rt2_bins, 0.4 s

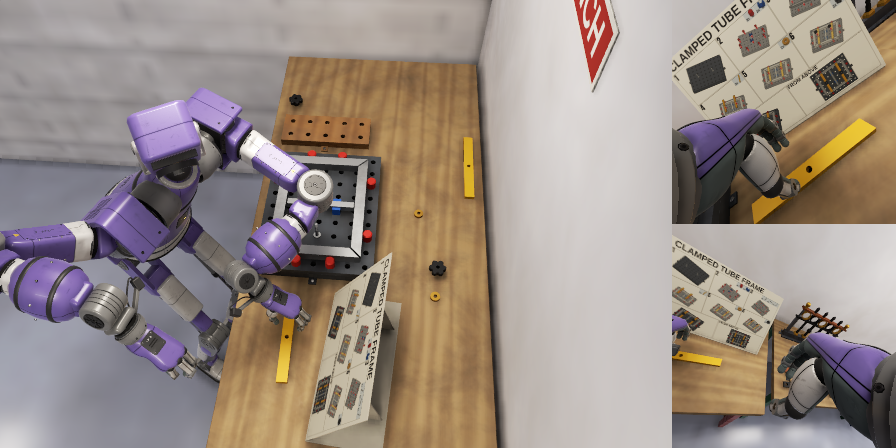R 350 -380 326, -1 0 -100, 100 0 -1, 40, tips 15 19 124, 24 75 126, 7 75 126, -10 41 66. L 428 -96 65, 0 0 -100, -95 -31 0, 51, tips 15 -14 124, 24 -79 125, 6 -80 125, -10 -40 66. Base. Camera 900 -627 1529, -29 49 -82, 88 47 -2

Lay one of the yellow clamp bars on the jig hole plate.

0 128 128 128 128 128 128 148 128 128 128 128 128 128 128 128 128 128 128 128 128 116 113 128 130 146 120 128 128 128 128 128 128 128 128 128 128 128 128 128 128 128
